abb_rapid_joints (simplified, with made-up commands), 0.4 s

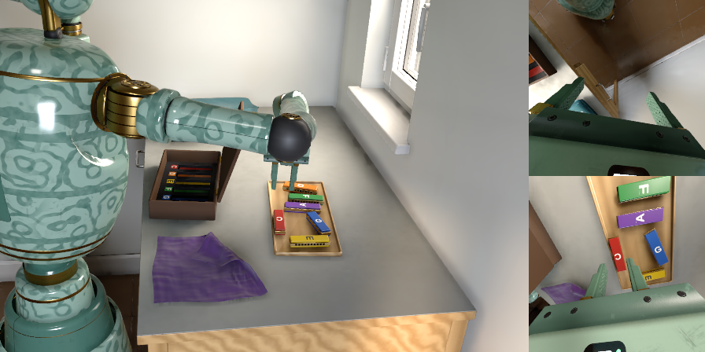R joints 90 72 -92 108 -123 96 -28, 445 -375 887, -1 3 -100, 58 -81 -3, 35. L joints -14 119 25 124 138 -90 69, 391 339 1033, 0 0 -100, 0 100 0, 110. Torso joints 288. Base. Camera -700 -1081 1617, 74 49 -47, 57 -82 4
T_ROB_R: MoveAbsJ [90.5,71.6,-92.3,107.8,-123.2,96.0,-28.3], v10, fine, tool0;
T_ROB_R: g_MoveTo 34.7;
T_ROB_L: MoveAbsJ [-13.7,118.5,25.2,123.6,138.4,-89.8,69.2], v10, fine, tool0;
T_ROB_L: g_MoveTo 110.0;
Set_torso [287.9];
Set_base [0.0,0.0,0.0];

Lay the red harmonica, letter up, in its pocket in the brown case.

T_ROB_R: MoveAbsJ [85.0,73.6,-93.6,108.8,-125.8,88.5,-25.1], v150, fine, tool0;
T_ROB_L: MoveAbsJ [-13.7,118.6,25.2,123.6,138.3,-89.8,69.2], v10, fine, tool0;
Set_base [0.1,-0.1,0.0];
